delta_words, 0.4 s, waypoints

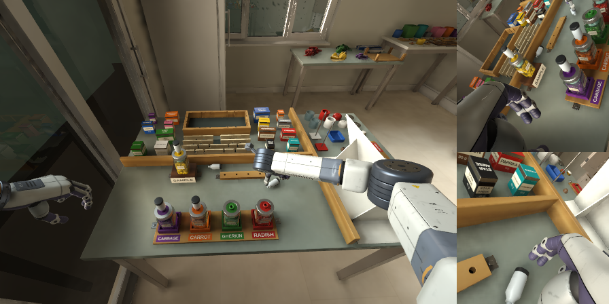R 198 641 466, 1 100 0, 82 -1 57, 75, tips 15 2 124, 24 91 126, 6 91 126, -10 40 66, -21 39 60. L -390 437 215, 0 100 0, -61 0 -79, 36, tips 15 -21 124, 24 -72 125, 7 -73 125, -10 -40 66, -21 -39 59. Base. Camera 698, 0 72 70, 100 0 0

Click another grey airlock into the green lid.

R down 38 tipaway 0 close 2t500503500i500498500m500497500r500500499l499501499 L down 1 cw 1 open 1t500501500i500500500r500500500l500499499 B500500500
